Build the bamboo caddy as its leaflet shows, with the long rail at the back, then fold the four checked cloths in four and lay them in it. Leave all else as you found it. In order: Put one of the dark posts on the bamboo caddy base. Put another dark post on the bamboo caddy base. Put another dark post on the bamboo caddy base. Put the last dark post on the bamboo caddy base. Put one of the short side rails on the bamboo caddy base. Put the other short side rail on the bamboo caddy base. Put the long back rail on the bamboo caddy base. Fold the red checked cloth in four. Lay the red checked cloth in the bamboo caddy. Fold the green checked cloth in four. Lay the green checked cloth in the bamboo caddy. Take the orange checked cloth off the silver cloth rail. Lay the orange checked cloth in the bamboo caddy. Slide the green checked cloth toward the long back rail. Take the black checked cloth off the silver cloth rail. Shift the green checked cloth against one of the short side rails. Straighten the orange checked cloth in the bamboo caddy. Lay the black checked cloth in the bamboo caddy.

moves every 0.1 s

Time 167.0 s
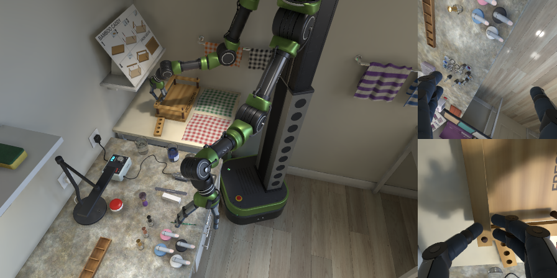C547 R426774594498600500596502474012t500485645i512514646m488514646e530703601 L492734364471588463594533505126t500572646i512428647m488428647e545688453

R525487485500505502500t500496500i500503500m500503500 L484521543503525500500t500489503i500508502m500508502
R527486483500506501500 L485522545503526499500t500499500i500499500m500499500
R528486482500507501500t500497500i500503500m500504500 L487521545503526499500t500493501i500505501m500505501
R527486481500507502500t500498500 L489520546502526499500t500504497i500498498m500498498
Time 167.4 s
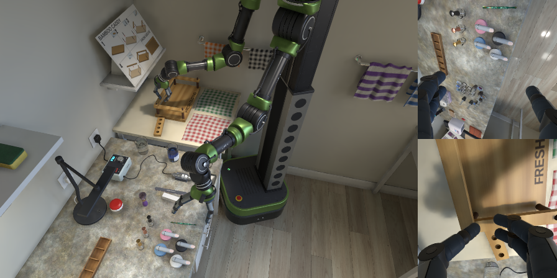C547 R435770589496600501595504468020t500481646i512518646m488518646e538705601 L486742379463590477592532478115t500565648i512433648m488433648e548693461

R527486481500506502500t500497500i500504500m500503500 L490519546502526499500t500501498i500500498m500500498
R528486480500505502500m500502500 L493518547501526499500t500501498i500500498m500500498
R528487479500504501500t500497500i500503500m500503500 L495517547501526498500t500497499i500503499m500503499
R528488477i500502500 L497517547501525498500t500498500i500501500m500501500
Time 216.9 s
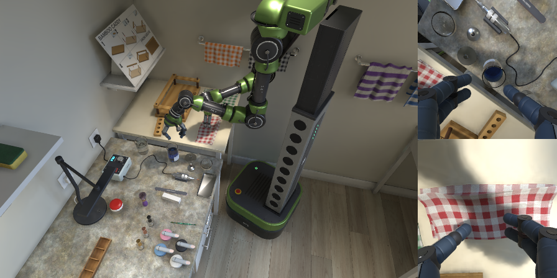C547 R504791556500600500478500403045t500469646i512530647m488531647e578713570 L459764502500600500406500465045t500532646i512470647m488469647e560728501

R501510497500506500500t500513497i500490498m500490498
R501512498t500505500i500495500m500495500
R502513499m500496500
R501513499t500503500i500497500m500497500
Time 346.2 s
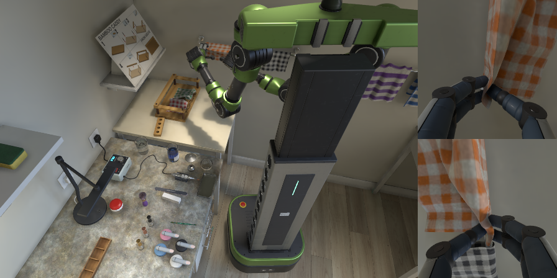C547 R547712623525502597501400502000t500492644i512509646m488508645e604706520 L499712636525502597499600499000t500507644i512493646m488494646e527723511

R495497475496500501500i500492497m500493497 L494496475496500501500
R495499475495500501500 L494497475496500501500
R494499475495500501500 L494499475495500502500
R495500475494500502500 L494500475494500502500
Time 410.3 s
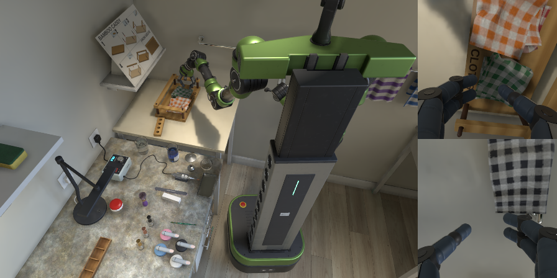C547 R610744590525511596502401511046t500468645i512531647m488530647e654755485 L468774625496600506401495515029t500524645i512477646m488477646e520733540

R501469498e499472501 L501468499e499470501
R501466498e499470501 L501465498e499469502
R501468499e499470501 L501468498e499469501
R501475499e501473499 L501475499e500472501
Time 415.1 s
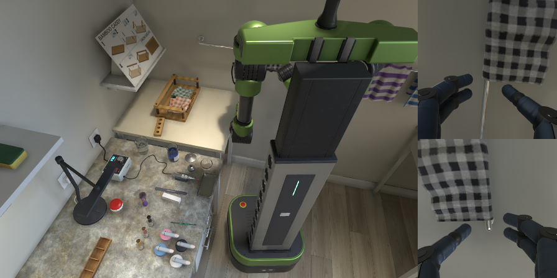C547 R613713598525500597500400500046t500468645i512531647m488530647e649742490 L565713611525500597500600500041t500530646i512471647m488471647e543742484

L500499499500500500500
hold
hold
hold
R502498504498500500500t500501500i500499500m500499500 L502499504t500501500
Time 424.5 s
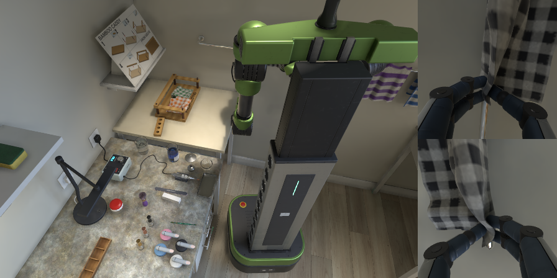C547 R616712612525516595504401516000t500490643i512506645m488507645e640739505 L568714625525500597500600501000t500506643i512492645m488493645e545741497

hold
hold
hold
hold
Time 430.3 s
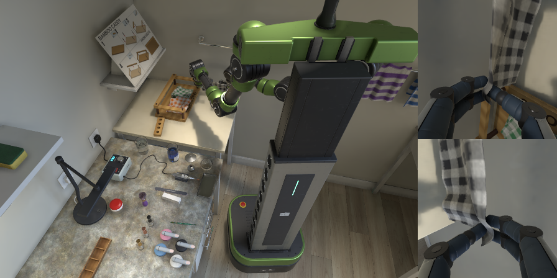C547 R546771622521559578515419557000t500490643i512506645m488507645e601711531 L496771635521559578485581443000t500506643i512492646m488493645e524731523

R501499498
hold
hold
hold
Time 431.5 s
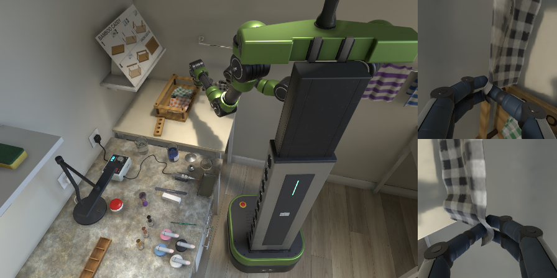C547 R546771622521559578515419557000t500490643i512506645m488507645e601711531 L496771635521559578485581443000t500506643i512492646m488493645e524731523

hold
hold
hold
R501503498 L500503498
R501508496499500501500 L500508497499500501500
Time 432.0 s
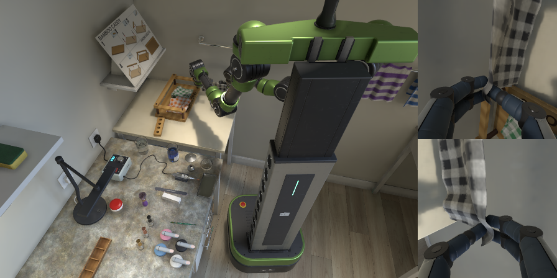C547 R546771621521559578515419557000t500490643i512506645m488507645e601711531 L496771635521559578485581443000t500506643i512492646m488493645e524731523

R501513491498500501500 L499513492498499501500
R500516486497499501500 L497515487497499501500
R498515481496499501500 L496515482496499501500
R497513478496500501500 L495513478496500501500
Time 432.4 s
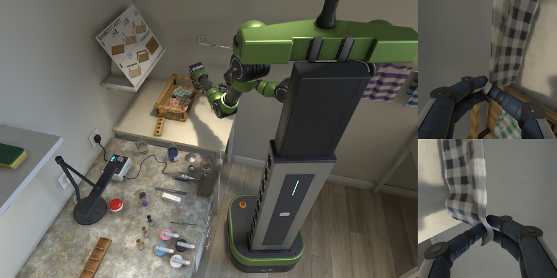C547 R545776618520562576515421560000t500490643i512506645m488507645e602712530 L495776631520562576485579440000t500506643i512492646m488493645e525732521

R496511476496500501500 L494511476496500502500
R495511475496500502500 L495511475496500501500
R495512475496500501500 L495511475496500501500
R496513475496500501500 L495512476497500501500
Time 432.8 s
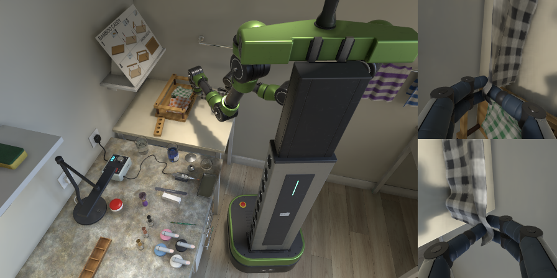C547 R543780610519565574516424563000t500490643i512506645m488506645e602715527 L493780623519565573484576437000t500506643i512492646m488493645e526734517

R495513476497500501500 L494513476497500501500
R496513476497500501500 L494513477497500501500
R496513476 L495514477497500501500
R496514476497500501500 L495514476
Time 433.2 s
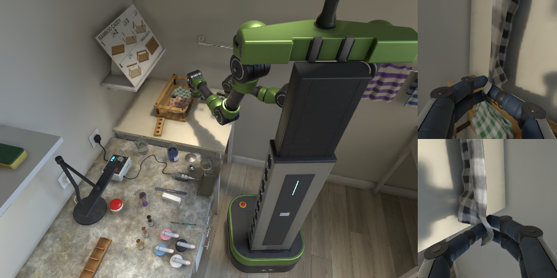C547 R541785603519567572517426565000t500490643i512506645m488506645e602717524 L491785616519568571483574434000t500506643i512492646m488493645e526736513

R495514476 L495514476498500501500
R495514476497500501500 L495513476498500501500
R495514476 L495514477498500501500
R495515476498500501500 L495514477498500501500
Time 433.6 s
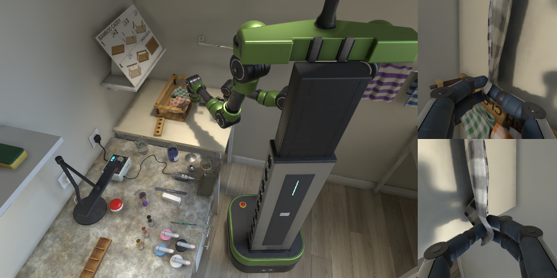C547 R539789596518569570518428567000t500490643i512506645m488506645e602718521 L489789609518569570482572433000t500506643i512492646m488493645e528737509

R496515476498500501500 L495515476497500501500
R496515476498500501500 L495514477
R496514476497500501500 L495514477
R495513477 L495514477498500500500
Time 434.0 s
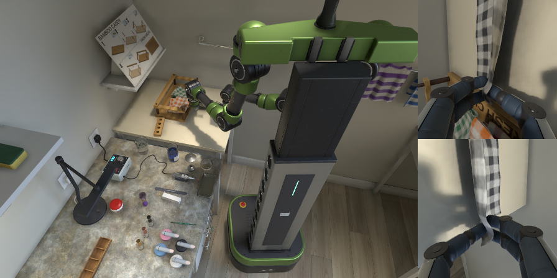C547 R538794589518571568518430569000t500490643i512506645m488506645e602719518 L487794602518571568482570431000t500506643i512492646m488493645e529738505

R496512478498500500500 L495512478498500501500
R496511480498500500500 L496510480497500501500
R497509483 L496508483
R498506487498500501500 L497506487
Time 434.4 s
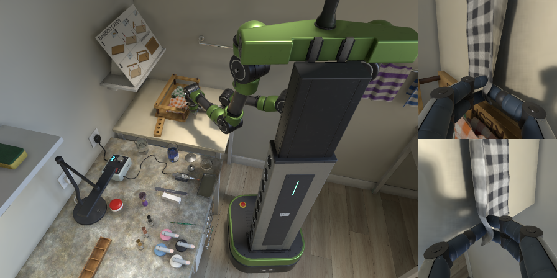C547 R536798583518572567518431570000t500490643i512506645m488506645e601720516 L486798596517573566481569430000t500506643i512492646m488493645e530739502

R499504491 L499503491
hold
R501500497
hold
L500499499
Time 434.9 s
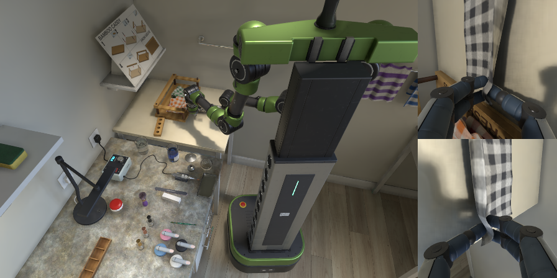C547 R536799582517573566519432571000t500490643i512506645m488506645e601720515 L485798595517573566481568429000t500506643i512492646m488493645e531740501

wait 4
R502499499
hold
hold
L501499499
hold
hold
R501498498t500506498i500494498m500495498 L500498498t500494497i500507497m500506498
R501497497t500501500i500500499m500501499 L500497497t500500499i500502499m500501499
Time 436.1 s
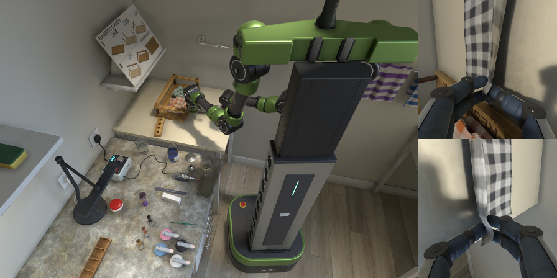C547 R536798581517573566519432571000t500490643i512506646m488506645e601720515 L485798595517573566481568429000t500506643i512492646m488493645e531740501

R500495496t500494502i500509501m500508501 L499496496t500510502i500493501m500492501
R500494495t500493502i500509501m500509501 L500495495t500509502i500494501m500493501
R500493494t500487502i500514501m500514501 L500494494t500516502i500486501m500486501
R500491492t500494501i500506501m500506501 L501492492t500506501i500495501m500495501
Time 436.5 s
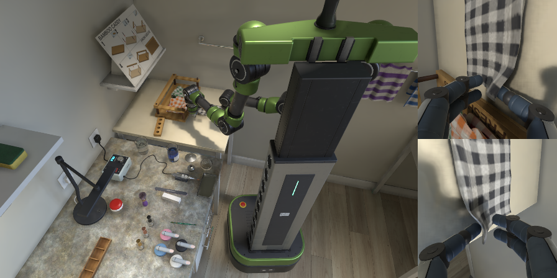C547 R536797580517573566519432571016t500483645i512515646m488516646e602721514 L485797594517573566481568429014t500516645i512485647m488485646e531740500

R501488489500500500500t500492500i500509500m500509500 L500488489499500500500t500509500i500490500m500490500
R503484486498500500500t500496500i500505500m500504500 L500483486498500501500t500503500i500496500m500496500
R506478482497500501500t500493500i500507500m500507500 L500477484496500501500t500507500i500492500m500492500
R510473481496500501500t500496500i500504500m500504500 L501473484495500502500
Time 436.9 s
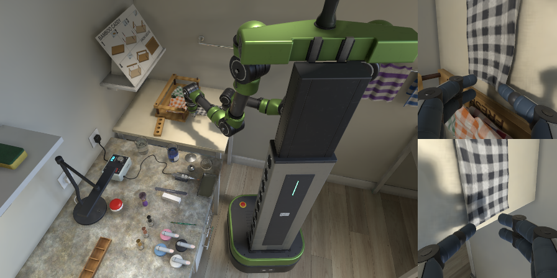C547 R536792576517575564519433572034t500474645i512525647m488524646e605724512 L485792589517575564481566428033t500526646i512476647m488475647e532740498

R517476484498500500500t500496500i500504500m500504500 L503475489495502503500
R524480489502500499500t500496500i500504500m500504500 L504479496496505505500t500501500i500499500m500499500
R535484492506500498500t500497500 L506480504496509508500
R544484493509500498500t500497500i500504500m500504500 L506479509495513510500
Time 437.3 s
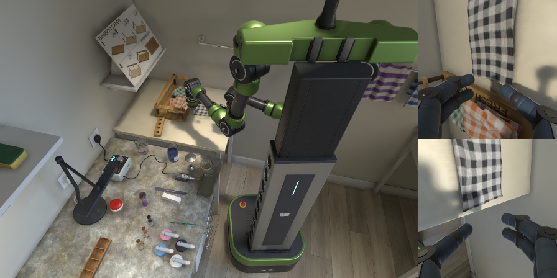C547 R544786572517574566518432571042t500470645i512529647m488529646e612729508 L486786588516579560473562426037t500528646i512473647m488473647e532740498

R550483493511500497500 L507477511495515512500
R553481494511500497500t500497500i500503500m500503500 L508477511495516513500t500499500i500501500m500501500
R553480496511501497500 L506480512495516513500
R553479498511501497500t500497500i500503500m500503500 L504484514494516512500
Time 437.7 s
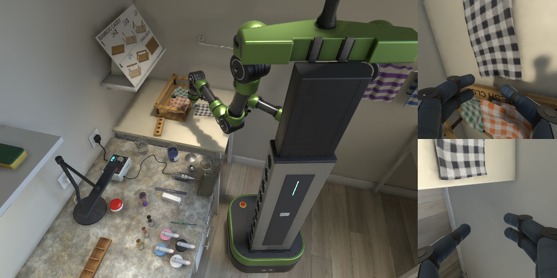C547 R560780571519565573516424563048t500467645i512532647m488532646e626737500 L487779592514584552453552429036t500527646i512474647m488474647e532740502

R553478500511501497500 L501490516494516511500m500501500
R552477501511500497500t500496500i500504500m500504500 L499494518493517511500t500499500i500501500
R552476501510500497500t500497500 L498497519493517511500m500501500
R551476501510500497500t500497500i500503500m500504500 L497498519493517511500
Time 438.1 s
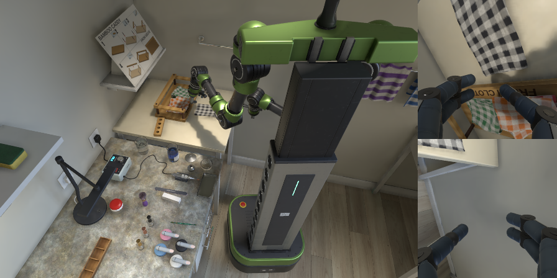C547 R573774572520557579515418556055t500464645i512535647m488535646e639740494 L487778597513588545438542434034t500526646i512475647m488475647e530738508

R548478501509501497500t500498500i500502500 L497499519493517510500i500501500m500501500
R544480501508501497500t500498500i500502500 L496499519494517510500t500499500
R536484501507501498500i500502500 L496500519494517510500m500501500
R528487501506500498500 L496500519494517511500i500501500
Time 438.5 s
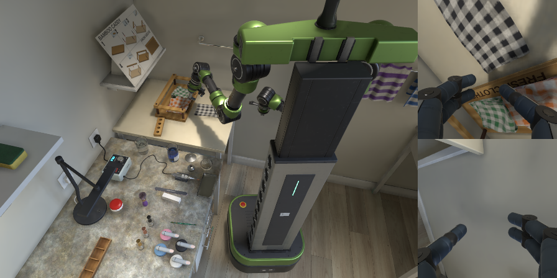C547 R587768572522550584512413548059t500462645i512537647m488537646e649742488 L486778603511593536423531445033t500525646i512475647m488475646e529736515

R518491500504500499500 L496499519493517511500t500499500m500501500
L497499518493517511500
L496499519493517511500i500501500m500501500
L497500519493517510500
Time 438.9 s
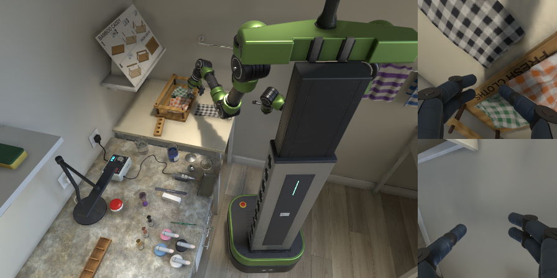C547 R592765573522547585512412545059t500461645i512538647m488537646e652742486 L484778609505596526410516460031t500524645i512476647m488476646e528733521

L496499519494517510500t500496499i500504499m500503499
L497500519494517510500t500499500i500501500m500499500
R501500499 L497499519494517511500t500497499i500503499m500502500
L497500518493517511500t500501500i500499500m500499500
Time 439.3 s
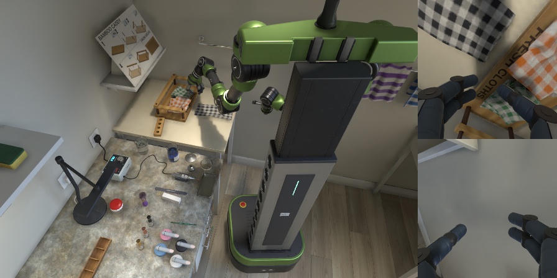C547 R592765573522547585512412545059t500461645i512538647m488537646e652742486 L483779614500598520403505474027t500522645i512478646m488477646e528730526

L497499519493517511500t500497500i500502500m500502500
L497500518493517510500t500500501i500500501
L497499519494517510500t500498500i500502500
L497500518494517510500t500501500i500501500
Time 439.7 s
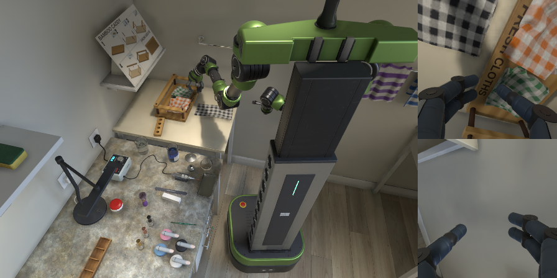C547 R592765573522547585512412545059t500461645i512538647m488537646e652742486 L481779620492599513401493493025t500521645i512479647m488479646e529728532

L497499519494517511500
L497499518494517511500t500500501m500499500
L497499517494516510500m500501500
L498500515494515509500
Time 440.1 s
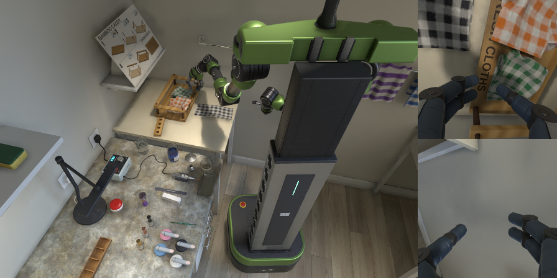C547 R592765573522547585512412545059t500461645i512538647m488537646e652742486 L480779627482598508403481514025t500521646i512480647m488479646e529725536

L498500512495512507500
L499499509497509506500t500500499
L500499506498506503500
L500499502499503502500
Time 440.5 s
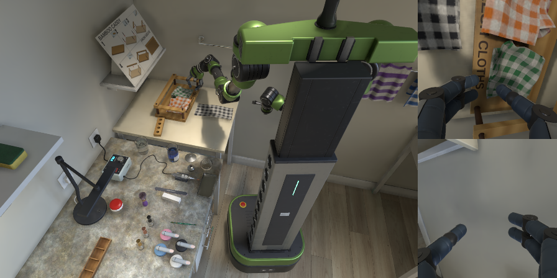C547 R592765573522547585512412545059t500461645i512538647m488537646e652742486 L479779630477597506406476524024t500521645i512480647m488480646e529723538

hold
hold
hold
L495501501
L489504504
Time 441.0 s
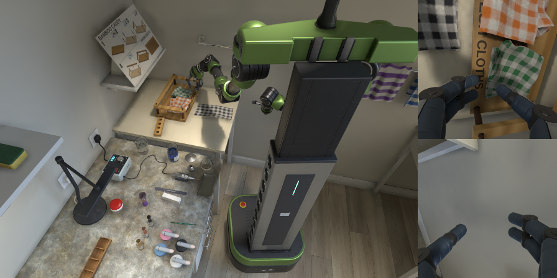C547 R592765573522547585512412545059t500461645i512538647m488537646e652742486 L478780630476597506406476524024t500521645i512480647m488480646e529723539

L480507507
L473510509501500500500
L469513510
L468515510
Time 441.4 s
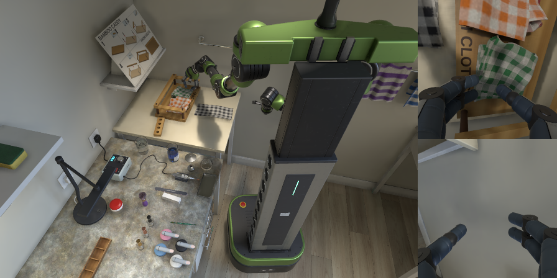C547 R592765573522547585512412545059t500461645i512538647m488537646e652742486 L470783633477597506406476524024t500521645i512480647m488480646e525718543

L473521508
L480526506
L488526503
L494520501
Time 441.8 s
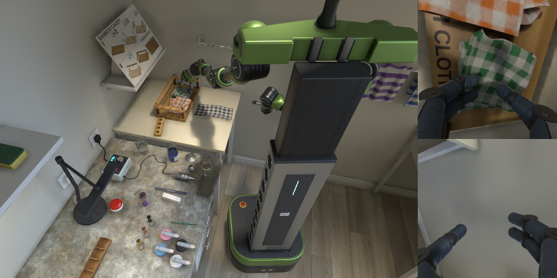C547 R592765573522547585512412545059t500461645i512538647m488537646e652742486 L463791636477597506406476524024t500521645i512480647m488480646e520709552

L499512499
hold
hold
hold
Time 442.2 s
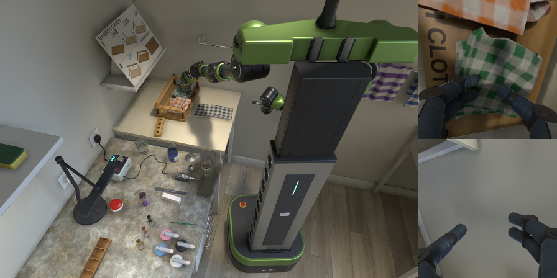C547 R592765573522547585512412545059t500461645i512538647m488537646e652742486 L463794636476597506406476524024t500521645i512480647m488480646e518703556

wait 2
L501498498
hold
L501498498
L501499498
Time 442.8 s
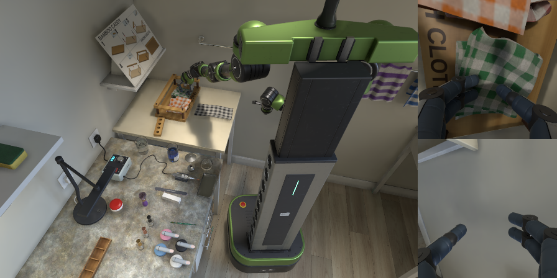C547 R592765573522547585512412545059t500461645i512538647m488537646e652742486 L463794636477597506406476524024t500521645i512480647m488480646e518702556

hold
L501499498
L501499498
hold
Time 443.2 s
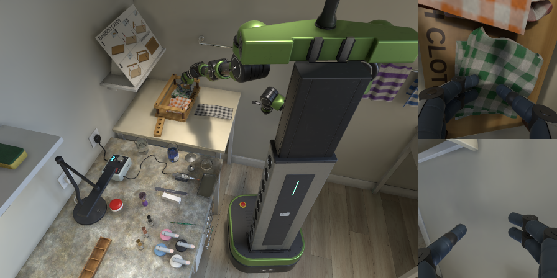C547 R592765573522547585512412545059t500461645i512538647m488537646e652742486 L463794636476597506406476524024t500521645i512480647m488480646e517700558

hold
hold
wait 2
L502499498i500499500
L503498498
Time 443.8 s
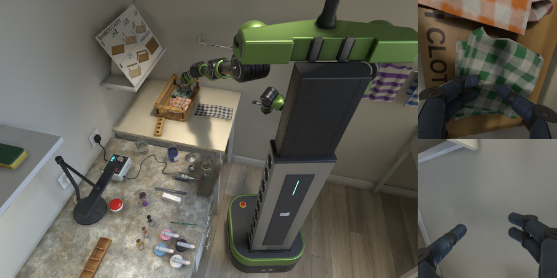C547 R592765573522547585512412545059t500461645i512538647m488537646e652742486 L463794636477597506406476524024t500521645i512480646m488480646e517699558

hold
L502498499
Lm500499501
hold
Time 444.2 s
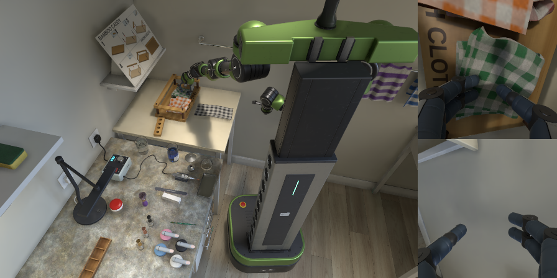C547 R592765573522547585512412545059t500461645i512538647m488537646e652742486 L463794636477597506406476524024t500521645i512480646m488480646e517699559

hold
Li500499501
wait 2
Le499496501
hold
L502498498
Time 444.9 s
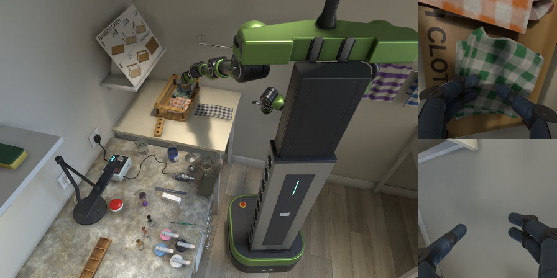C547 R592766573522547585512412545059t500461645i512538647m488537646e652742486 L463794636477597506406476524024t500521645i512480647m488480647e517698559

hold
Lm500499500
Li500498500
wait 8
Le500502498
